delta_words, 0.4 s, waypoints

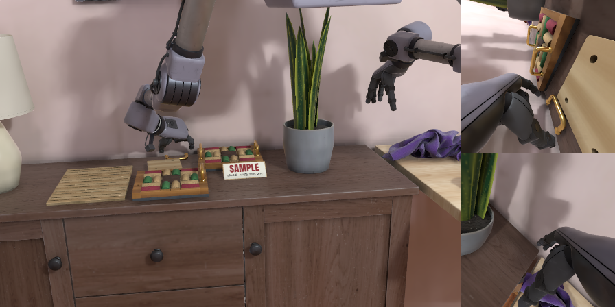R 434 313 1485, -1 100 0, -28 0 96, 96, tips 15 -12 123, 26 105 124, 5 106 125, -16 106 122, -40 102 103. L -190 458 1591, -11 71 70, -96 11 -27, 55, tips 15 1 124, 25 -93 126, 5 -43 74, -11 -40 66, -27 -37 59. Base. Camera 499, -1 29 96, 100 3 0

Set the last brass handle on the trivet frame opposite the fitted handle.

R right 0 tipaway 0 L left 1 down 28 away 2 tipaway 0 open 1t501500500i500501500r500500500l500500499 B500500500
